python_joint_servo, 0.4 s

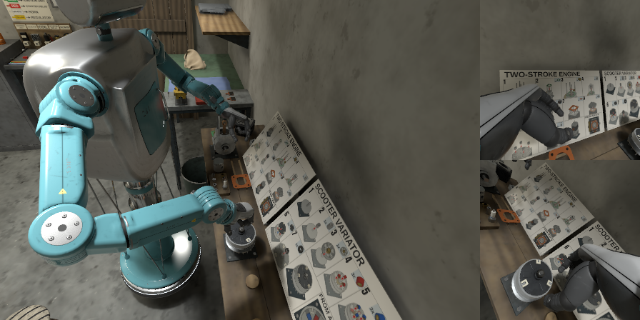R joints 42 66 -59 106 67 -43 2, 452 -291 171, 0 0 -100, 81 58 0, 32, tips 15 14 124, 15 79 125, 6 44 74. L joints 19 43 -42 127 16 -52 94, 432 90 231, 19 -72 -67, -97 -25 0, 15, tips 15 -26 124, 15 -69 125, 6 -44 74. Torso joints 445. Base. Camera 445 -732 836, -1 75 -66, 100 6 6
right.servo_j([0.740, 1.149, -1.027, 1.851, 1.162, -0.753, 0.029])
right.gripper.move(0.032)
right.move_thumb(0.015, 0.014, 0.124)
right.move_index(0.015, 0.079, 0.125)
right.move_middle(0.006, 0.044, 0.074)
left.servo_j([0.323, 0.742, -0.741, 2.214, 0.273, -0.913, 1.632])
left.gripper.move(0.015)
left.move_thumb(0.015, -0.026, 0.124)
left.move_index(0.015, -0.069, 0.125)
left.move_middle(0.006, -0.044, 0.074)
torso.move(0.445)
base.move(0.000, 0.000, 0.000)

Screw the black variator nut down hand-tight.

right.servo_j([0.754, 1.230, -1.001, 1.880, 1.266, -0.763, -0.034])
right.move_thumb(0.014, 0.015, 0.124)
right.move_index(0.015, 0.080, 0.125)
left.servo_j([0.324, 0.742, -0.741, 2.214, 0.273, -0.914, 1.632])
left.move_index(0.015, -0.068, 0.125)
left.move_middle(0.006, -0.043, 0.073)
